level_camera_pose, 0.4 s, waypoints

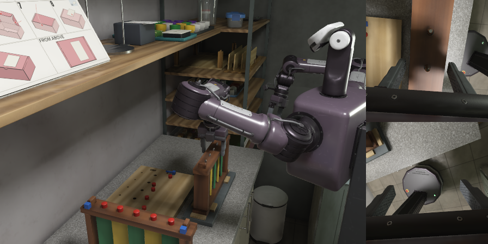R 438 596 1524, -24 95 -17, 59 29 76, 110. L 123 611 1220, 7 98 19, 93 0 -36, 70. Base. Camera 828, 0 37 93, 100 0 0
R609649631476595483559529576110 L531653555507598519593500464070 B500500500

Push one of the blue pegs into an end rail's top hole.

R609649630474595482557530577078 L530651555506598519594500466070
